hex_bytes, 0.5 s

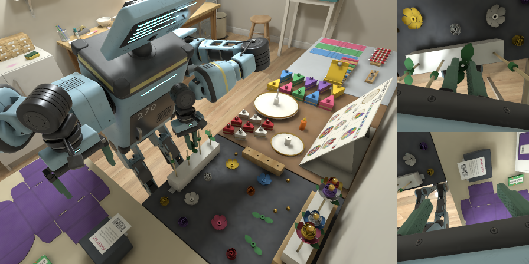R -297 455 346, 0 100 0, -65 0 -76, 110. L -68 646 617, 7 99 -12, -88 1 -47, 15. Base. Camera 819, -5 68 73, 100 7 0

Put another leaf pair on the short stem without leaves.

8008008008008008000007738EA84D800800800E0C800800800
